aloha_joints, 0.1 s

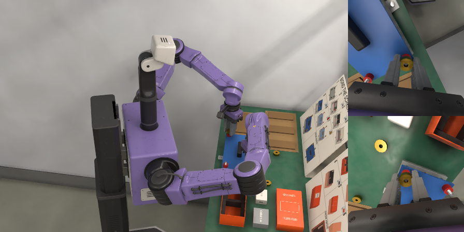R joints 112 26 77 101 77 100 119, 457 -40 77, 0 0 -100, -98 -21 0, 25. L joints 135 49 51 119 88 90 -120, 430 189 77, 0 0 -100, -50 87 0, 25. Torso joints 566. Base. Camera -98 -1337 1325, 14 79 -59, 98 -18 0
[2.365, 0.853, 0.893, 2.076, 1.532, 1.576, -2.095, 0.27, 1.948, 0.457, 1.344, 1.769, 1.350, 1.752, 2.079, 0.27, 0.566, 0.000, 0.000, 0.000]

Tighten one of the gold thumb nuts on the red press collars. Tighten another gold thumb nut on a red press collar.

[2.369, 0.849, 0.888, 2.078, 1.536, 1.572, -2.641, 0.00, 1.925, 0.460, 1.371, 1.768, 1.320, 1.779, 2.622, 0.00, 0.566, 0.000, 0.000, 0.000]
